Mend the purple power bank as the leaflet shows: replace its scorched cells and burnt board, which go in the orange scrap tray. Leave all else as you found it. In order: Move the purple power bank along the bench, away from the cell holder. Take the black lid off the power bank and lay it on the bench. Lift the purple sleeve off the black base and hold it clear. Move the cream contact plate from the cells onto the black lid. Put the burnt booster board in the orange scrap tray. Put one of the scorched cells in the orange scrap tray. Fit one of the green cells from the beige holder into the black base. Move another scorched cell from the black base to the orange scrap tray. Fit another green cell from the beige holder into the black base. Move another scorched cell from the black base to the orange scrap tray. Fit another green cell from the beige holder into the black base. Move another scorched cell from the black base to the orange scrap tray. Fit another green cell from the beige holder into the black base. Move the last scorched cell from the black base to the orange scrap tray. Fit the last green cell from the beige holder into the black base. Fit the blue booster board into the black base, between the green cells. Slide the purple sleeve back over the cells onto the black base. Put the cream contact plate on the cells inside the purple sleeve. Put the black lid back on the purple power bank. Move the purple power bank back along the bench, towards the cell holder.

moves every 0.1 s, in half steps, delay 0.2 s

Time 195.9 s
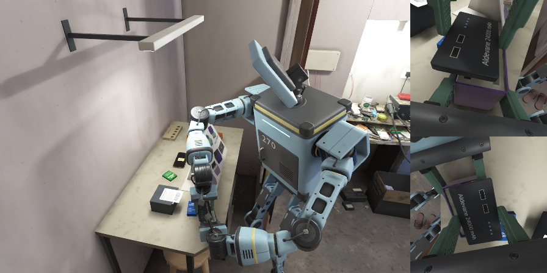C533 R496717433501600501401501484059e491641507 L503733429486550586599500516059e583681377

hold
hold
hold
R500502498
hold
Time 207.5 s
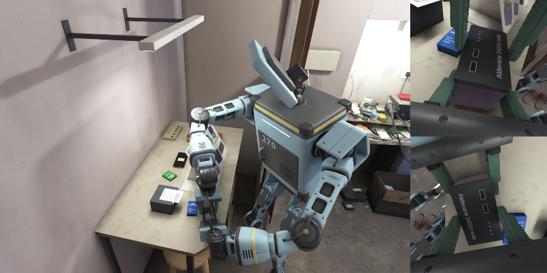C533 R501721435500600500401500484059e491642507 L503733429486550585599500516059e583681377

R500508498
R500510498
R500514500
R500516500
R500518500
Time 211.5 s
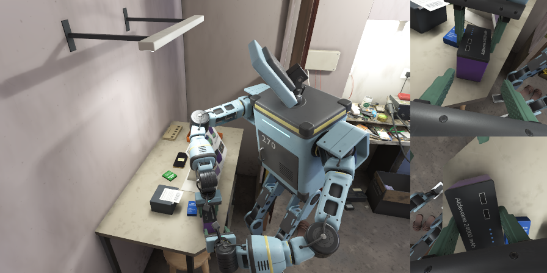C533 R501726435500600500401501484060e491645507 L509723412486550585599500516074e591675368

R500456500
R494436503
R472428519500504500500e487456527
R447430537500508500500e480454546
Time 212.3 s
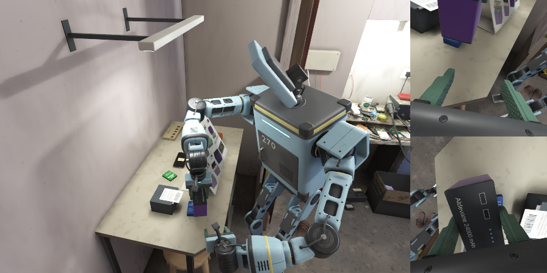C533 R486703445501600500400501492060e486632521 L509723412486550585599500516074e591675368

R426452564500512502500e488482559
R428452567500512500500e492480561
R431454571500514500500e496478561
R433458577500514500500e498482562
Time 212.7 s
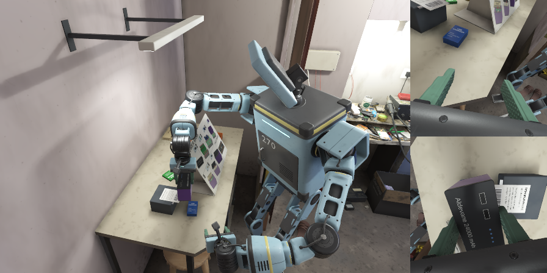C533 R470693459501600500400501501060e484628534 L509723412486550585599500516074e591675368

R440464580500512500500e500488564
R442462584500512502500e502488566
R448468587500514502500e507488568
R453474593500514500500e509494567
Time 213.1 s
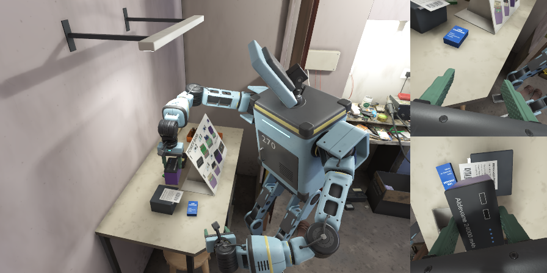C533 R456684477500600500401500511060e484624549 L509723412486550585599500516074e591675368

R457476597500512500500e513496571
R462482600502512500500e515500569
R468486600502514500500e519502570
R474486601500514500500e521502568
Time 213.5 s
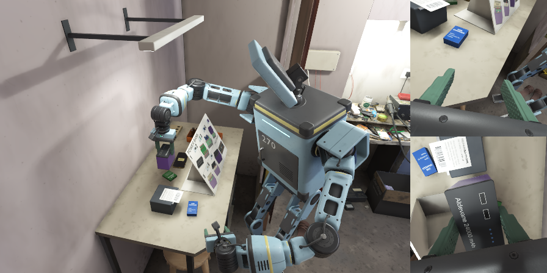C533 R446680498501600500402501521060e486624564 L509723412486550586599500516074e591675368

R478492605500512500500e527506574
R480496606500512500500e527510568
R482508604500512500500e528516564
R480518602500514502500e528518558
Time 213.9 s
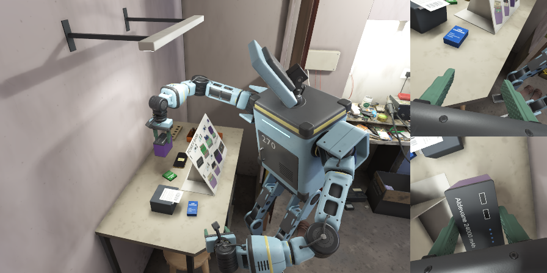C533 R441679521501600500405501530060e492625580 L509723412486550585599500516074e591675368

R477534597502514500500e525520546
R475550589502514500500e519522534
R472562579500514500500e515526527
R472570567500514500500e507522513
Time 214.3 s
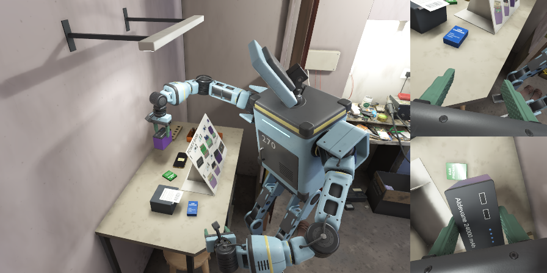C533 R436687543501600500408500540060e497630590 L509723412486550585599500516074e591675368

R473584557500514500500
R470584545500512502500
R479596532502508500500
R488592517500506500500
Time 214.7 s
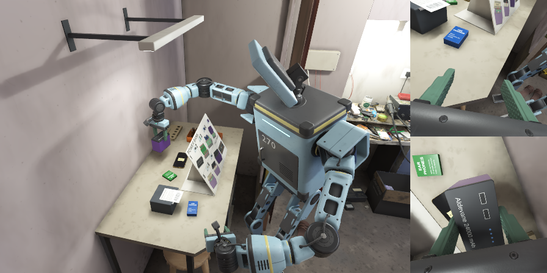C533 R430705556501600500413501549060e497636591 L509723412486550585599500516074e591675368

R495572507
R498548500
R502530496e493506491
R502520498e493502493
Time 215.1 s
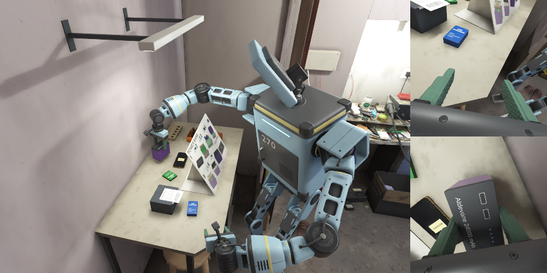C533 R428722559501600500414501551060e495642588 L509723412486550585599500516074e591675368

R502512500
R500506500500500500515
R500504500
hold
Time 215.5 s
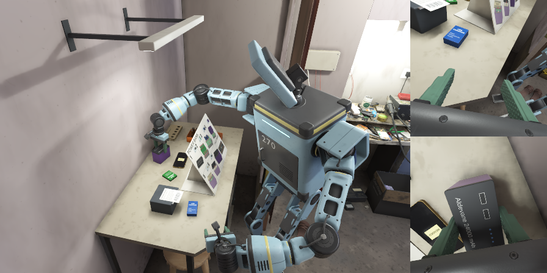C533 R428726559500600500414501551062e494643587 L509723412486550585599500516074e591675368

hold
hold
hold
hold
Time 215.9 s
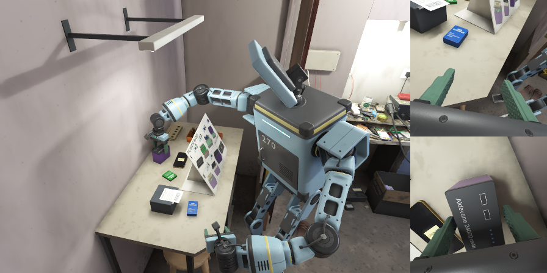C533 R428726559501600500414501551075e494643587 L509723412486550585599500516074e591675368

hold
R500480500
R500458500
R500438500
R500426500
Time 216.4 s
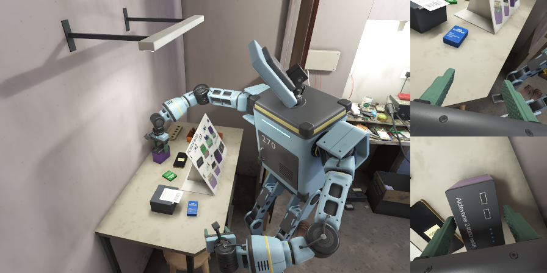C533 R428723559501600500414501551075e495642588 L509723412486550585599500516074e591675368

R500420498
R500422500e507472509
R500436500500500500500e505474506
R500456500
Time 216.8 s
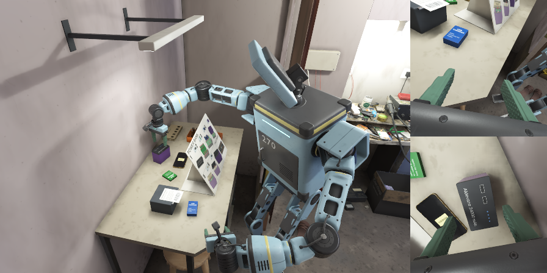C533 R428707559500600500414500551075e497636591 L509723412486550585599500516074e591675368

R500476500
hold
hold
hold
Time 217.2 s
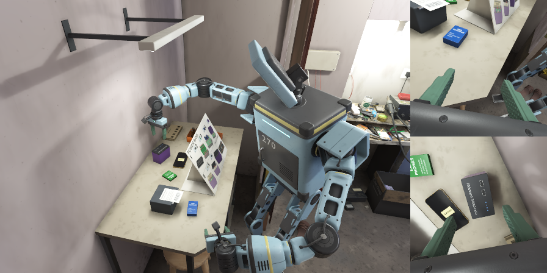C533 R428698559500600500414500551075e497634592 L509723412486550586599500516074e591675368

R500500500
hold
hold
hold
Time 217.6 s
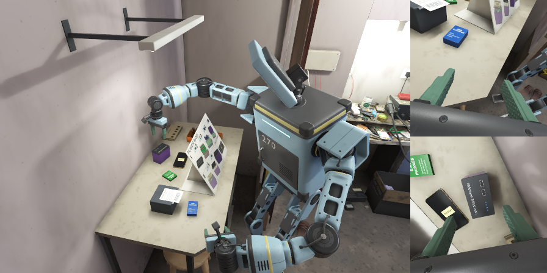C533 R428699559500600500414500551075e497634592 L509723412486550585599500516074e591675368

hold
hold
hold
hold
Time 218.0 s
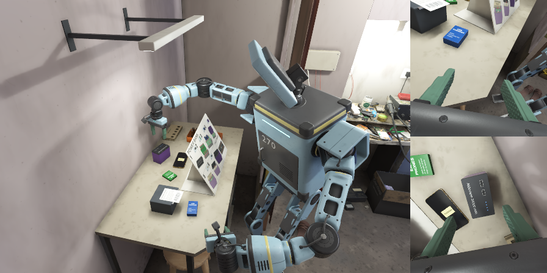C533 R428699559500600500414500551075e497634592 L509723412486550585599500516074e591675368

done
